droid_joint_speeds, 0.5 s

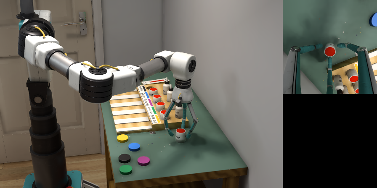R joints 82 56 -85 104 83 -88 -81, 589 -318 39, 0 0 -100, -62 79 0, 59, tips 0 -36 199, 31 18 199, -31 18 200. Torso joints 326. Base. Camera 316 -1632 842, 8 90 -43, 100 -9 -1

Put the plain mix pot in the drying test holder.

[0.00, 0.00, 0.00, 0.00, 0.00, 0.00, 0.00, 0.78, 0.000, 0.022, -0.002, -0.024, -0.013, -0.003, 0.024, -0.014, -0.003, 0.000, 0.000, 0.000, 0.000]
